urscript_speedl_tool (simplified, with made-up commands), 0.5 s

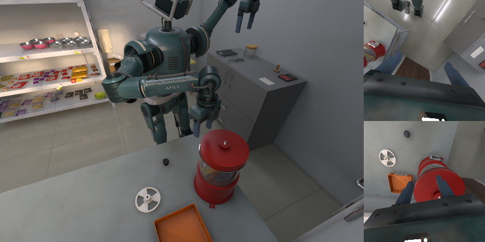R 85 439 450, 0 100 0, 73 0 68, 58. L 325 208 972, 0 100 0, 70 0 72, 110. Base. Camera 775, 1 66 75, 100 -1 0

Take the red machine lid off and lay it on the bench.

right: speedl(in_tool([-0.154, 0.065, -0.020, 0.00, 0.00, 0.66]), a=5)
right: rq_move(120)
left: speedl(in_tool([0.000, 0.000, 0.000, 0.00, 0.00, 0.00]), a=5)
left: rq_move(0)
set_base([0.000, 0.000, 0.000])
